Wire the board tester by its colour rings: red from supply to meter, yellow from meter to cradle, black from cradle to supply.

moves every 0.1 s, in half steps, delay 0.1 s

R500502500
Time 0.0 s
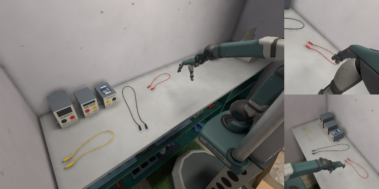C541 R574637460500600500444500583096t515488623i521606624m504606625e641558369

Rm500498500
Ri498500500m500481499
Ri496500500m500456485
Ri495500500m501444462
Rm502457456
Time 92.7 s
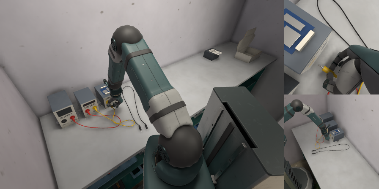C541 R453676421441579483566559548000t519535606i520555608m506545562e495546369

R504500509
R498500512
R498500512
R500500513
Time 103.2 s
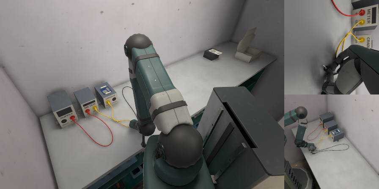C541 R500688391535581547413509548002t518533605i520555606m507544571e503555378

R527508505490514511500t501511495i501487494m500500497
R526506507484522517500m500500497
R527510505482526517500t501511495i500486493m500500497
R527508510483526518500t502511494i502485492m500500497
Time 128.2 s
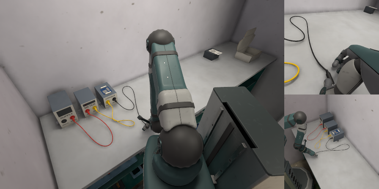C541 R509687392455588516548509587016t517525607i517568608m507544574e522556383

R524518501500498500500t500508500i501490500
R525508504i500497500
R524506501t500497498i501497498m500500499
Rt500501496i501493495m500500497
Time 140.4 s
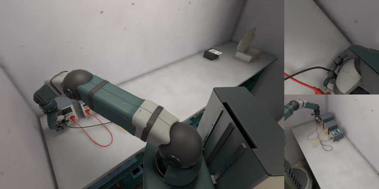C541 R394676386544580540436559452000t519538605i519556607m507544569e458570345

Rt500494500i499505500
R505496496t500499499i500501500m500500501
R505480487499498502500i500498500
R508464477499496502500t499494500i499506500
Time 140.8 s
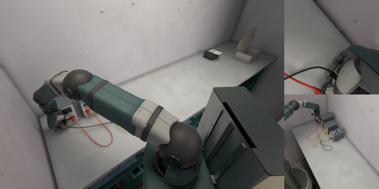C541 R394675385544580540436559451012t518528606i517566608m507544574e458569344

R515458472t499490502i499509500
R524460472499498502500
R539464487502500505500t499495500
R554470501505504512500
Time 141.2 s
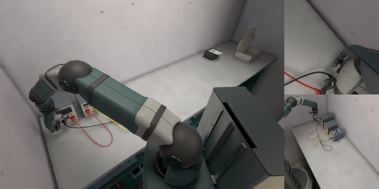C541 R397666380542581541436559450025t517519608i516574608m507544574e461555341

R567476515507508517500t500500499
R574480523509508521500
R578482528511510522500
R583482531511510522500
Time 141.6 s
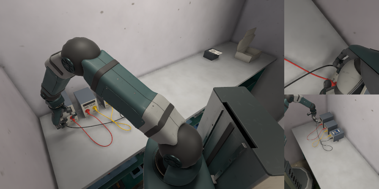C541 R410661383534582545426553458026t516519607i516575608m507544574e472539341

R591480530515512524500
R598478529516512526500
R601476526518512525500
R607476525518514525500
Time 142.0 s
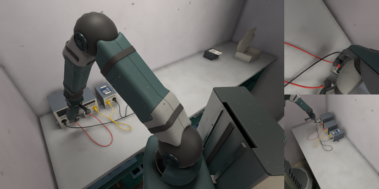C541 R427657387524582553414543471026t517519607i516575608m507544574e485526340

R610478522520514526500
R611478520523514526500
R594482518519510519500
R572488518513508514500
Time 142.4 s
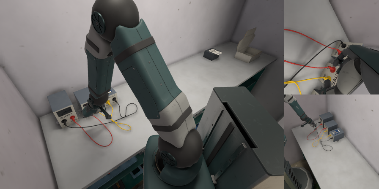C541 R447651389515576563405530487026t517519607i516575608m507544574e495519339

R545494517507504508500
hold
R519502515
hold
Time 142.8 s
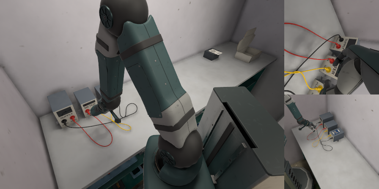C541 R452650389514574566404526491026t517519607i516575608m507544574e497518339

hold
hold
hold
hold
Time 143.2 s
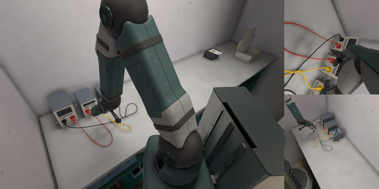C541 R452650389514574566404526491026t517519607i516575608m507544574e497518339

hold
hold
hold
hold
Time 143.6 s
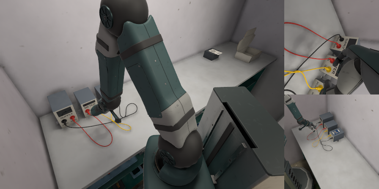C541 R452650389514574566404526491026t517519607i516575608m507544574e497518339

done
